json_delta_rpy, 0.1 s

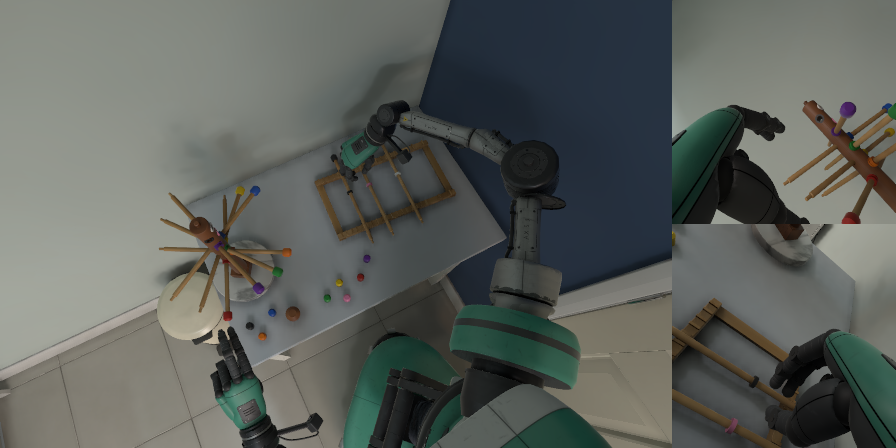R 426 -565 105, -8 -6 -99, 74 66 -10, 15, tips 15 32 124, 24 62 125, 6 61 125, -10 40 66, -21 39 60. L 516 -38 269, 71 -60 -37, -17 37 -92, 96, tips 15 12 123, 23 -106 124, 6 -106 125, -10 -40 66, -22 -39 60. Base. Camera 309 -76 1079, 12 -32 -94, -94 -33 -1

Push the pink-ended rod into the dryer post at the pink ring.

{"right": {"position": {"x": -2.5, "y": -4.7, "z": -9.5}, "rotation": {"roll": -0.5, "pitch": 0.3, "yaw": 0.0}, "grip": 0.16}}
